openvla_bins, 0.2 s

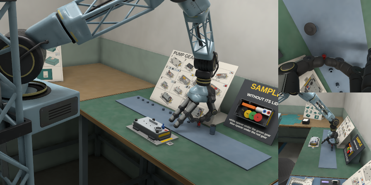R 263 130 1384, -4 95 32, -97 4 -24, 0, tips 0 -13 157, 30 116 164, 0 9 159, -30 116 164. Camera 579, 5 -95 -32

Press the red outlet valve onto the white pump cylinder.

128 126 127 128 128 128 0 128 128 128 128 125 130 128 127 128 128 126 130
